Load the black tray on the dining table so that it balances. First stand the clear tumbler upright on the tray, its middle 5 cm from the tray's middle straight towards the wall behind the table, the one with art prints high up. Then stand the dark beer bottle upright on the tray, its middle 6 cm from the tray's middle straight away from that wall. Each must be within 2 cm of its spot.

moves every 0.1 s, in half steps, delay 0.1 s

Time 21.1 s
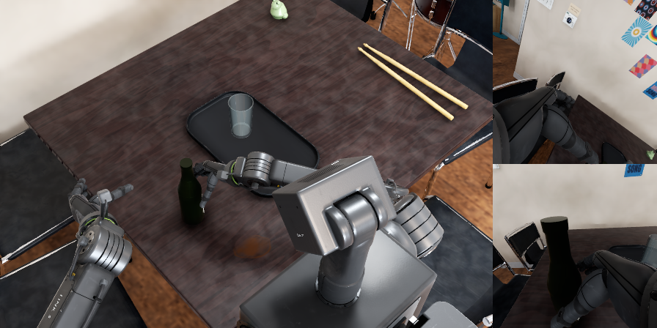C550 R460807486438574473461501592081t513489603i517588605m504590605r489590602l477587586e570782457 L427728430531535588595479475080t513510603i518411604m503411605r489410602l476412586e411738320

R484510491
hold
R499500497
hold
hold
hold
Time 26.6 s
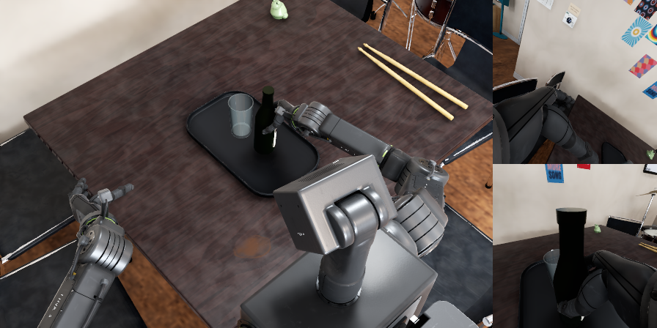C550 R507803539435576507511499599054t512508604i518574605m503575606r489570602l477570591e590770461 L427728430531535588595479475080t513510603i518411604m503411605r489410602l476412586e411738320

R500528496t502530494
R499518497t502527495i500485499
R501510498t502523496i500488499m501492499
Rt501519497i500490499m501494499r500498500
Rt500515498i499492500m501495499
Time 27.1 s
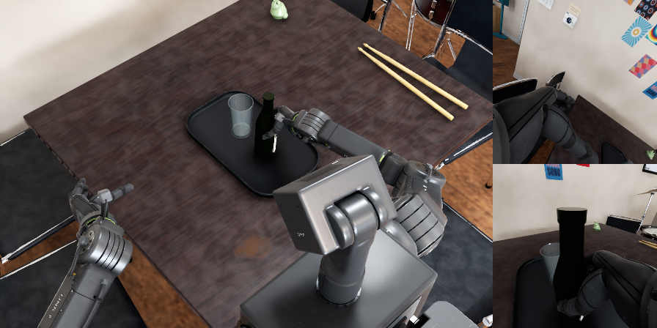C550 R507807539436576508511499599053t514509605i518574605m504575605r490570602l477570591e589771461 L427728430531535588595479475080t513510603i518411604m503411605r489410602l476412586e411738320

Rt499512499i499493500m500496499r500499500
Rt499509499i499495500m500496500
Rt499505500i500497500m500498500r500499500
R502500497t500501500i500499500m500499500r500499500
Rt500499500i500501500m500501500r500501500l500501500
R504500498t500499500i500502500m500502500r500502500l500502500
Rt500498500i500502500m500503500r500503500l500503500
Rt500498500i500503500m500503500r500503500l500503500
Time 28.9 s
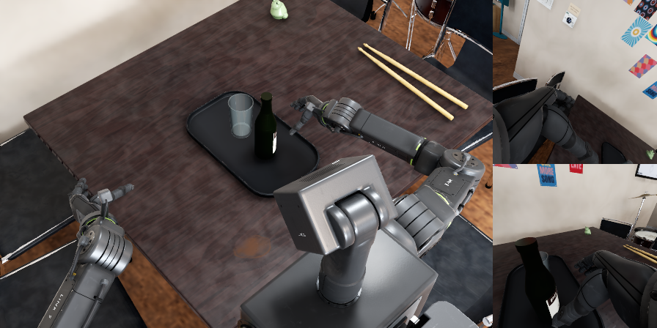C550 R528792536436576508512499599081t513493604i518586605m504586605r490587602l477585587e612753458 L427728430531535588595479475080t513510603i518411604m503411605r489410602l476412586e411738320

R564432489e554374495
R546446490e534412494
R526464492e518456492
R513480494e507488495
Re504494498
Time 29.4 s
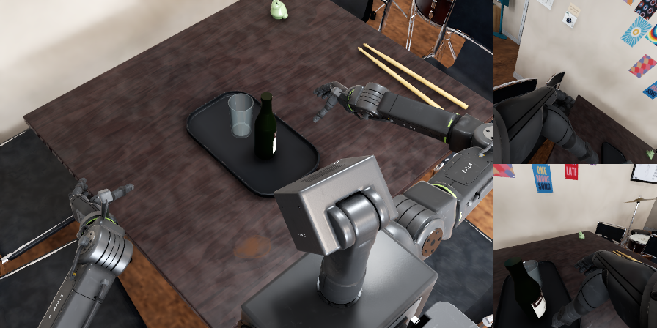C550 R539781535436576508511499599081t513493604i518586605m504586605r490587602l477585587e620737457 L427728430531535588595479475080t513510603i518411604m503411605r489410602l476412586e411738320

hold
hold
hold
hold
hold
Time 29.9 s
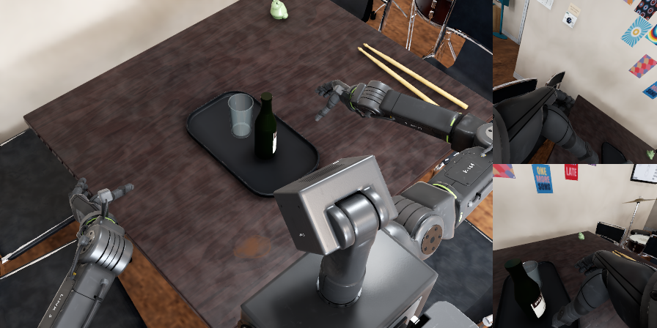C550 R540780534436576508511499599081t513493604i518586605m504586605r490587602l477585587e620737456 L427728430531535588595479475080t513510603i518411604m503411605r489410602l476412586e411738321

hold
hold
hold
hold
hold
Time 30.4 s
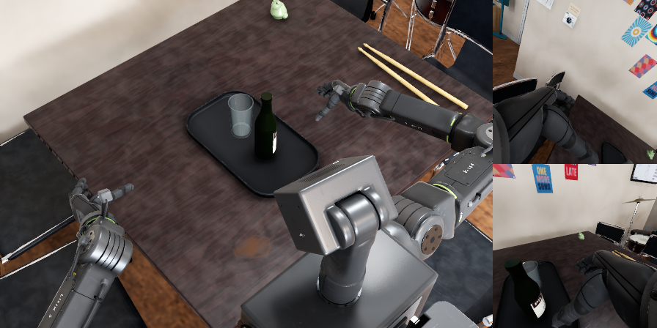C550 R540780534436576508511499599081t513493604i518586605m504586605r490587602l477585587e620737456 L427728430531535588595479475080t513510603i518411604m503411605r489410602l476412586e411738321

done
